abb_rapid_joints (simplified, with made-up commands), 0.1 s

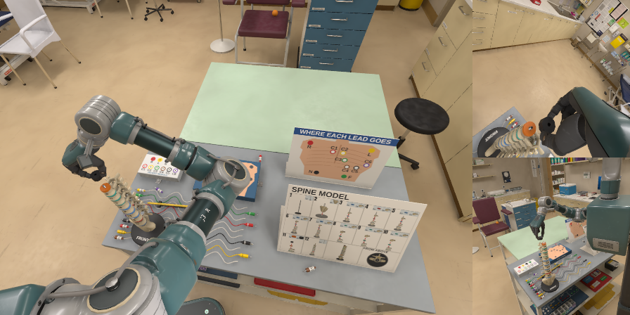R joints 58 32 -47 114 83 -85 -15, 443 18 420, 0 2 -100, 9 100 1, 13, tips 15 27 124, 15 65 125, 7 45 63, -10 42 56, -22 42 51. Torso joints 897. Base. Camera 20 -324 969, 57 -8 -82, -20 -98 -5
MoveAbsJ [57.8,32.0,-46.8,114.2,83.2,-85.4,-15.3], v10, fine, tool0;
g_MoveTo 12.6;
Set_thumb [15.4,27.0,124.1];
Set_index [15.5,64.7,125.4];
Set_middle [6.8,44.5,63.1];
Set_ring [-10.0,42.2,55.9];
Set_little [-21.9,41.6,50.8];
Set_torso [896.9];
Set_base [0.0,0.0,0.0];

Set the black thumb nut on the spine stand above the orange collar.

MoveAbsJ [56.6,33.0,-46.7,116.1,82.8,-84.9,-14.9], v80, fine, tool0;
g_MoveTo 0.0;
Set_thumb [17.3,47.0,118.1];
Set_index [18.6,43.9,118.3];
Set_middle [6.8,44.6,63.0];
Set_ring [-10.1,42.4,55.8];
Set_little [-21.5,41.6,51.1];
